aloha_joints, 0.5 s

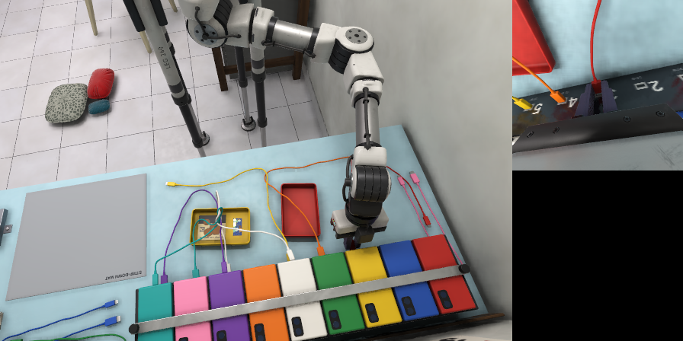R joints -61 85 88 89 -80 -75 -18, 845 151 51, 30 -6 -95, 18 98 0, 15. Torso joints 607. Base. Camera 929 -93 795, -43 11 -90, 33 94 -5
[-1.069, 1.480, 1.537, 1.548, -1.391, -1.307, -0.308, 0.14, 0.607, 0.000, 0.000, 0.000]

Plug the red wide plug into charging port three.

[-1.034, 1.476, 1.531, 1.498, -1.389, -1.305, -0.292, 0.00, 0.607, 0.000, 0.000, 0.000]
